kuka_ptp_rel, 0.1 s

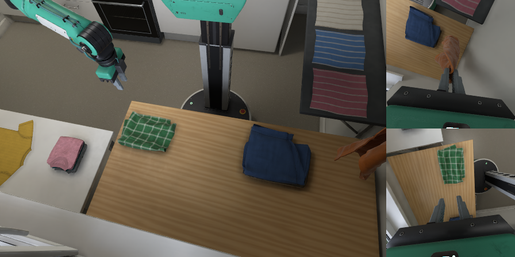R joints 97 56 -98 127 92 -86 -20, 457 -227 1285, 0 0 -100, -100 -1 0, 28. L joints 86 88 -67 85 88 -109 7, 456 693 1409, 1 0 -100, -18 98 0, 8. Torso joints 930. Base. Camera 896 216 1984, -40 -19 -90, -24 97 -9

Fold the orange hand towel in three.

L: PTP_REL {A1 0.75, A2 -0.83, A3 0.88, A4 -0.63, A5 -0.48, A6 -1.58, A7 0.06}
L: GRIP(8.8)
